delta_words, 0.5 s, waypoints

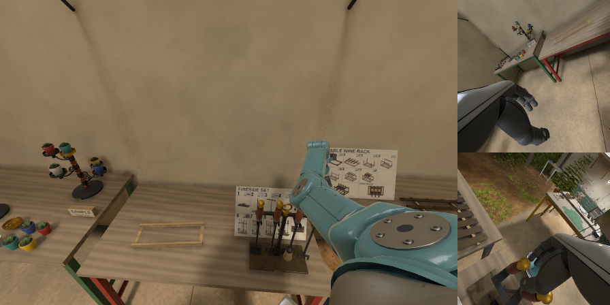R 358 568 516, -2 98 17, 19 17 -97, 36, tips 15 22 124, 21 72 126, 4 73 125. L -371 723 -301, 0 100 0, 65 0 -76, 49, tips 15 -15 124, 21 -79 126, 4 -79 125. Base. Head -41 33. Camera 1655, 0 54 84, 100 0 0

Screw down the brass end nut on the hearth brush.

R left 3 up 7 near 22 tipnear 1 ccw 22 close 1t500500500i500500500m500499500 L right 0t500501500i500500500m500500500 E500500
